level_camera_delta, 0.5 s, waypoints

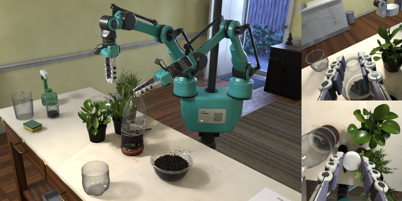R -184 476 1436, 0 100 0, -61 0 80, 32. L -50 520 1377, -84 42 -33, -37 1 93, 26. Camera 833, 0 38 92, 100 -1 0

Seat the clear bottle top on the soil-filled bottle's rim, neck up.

R500500500500500500495 L488504496501500497492
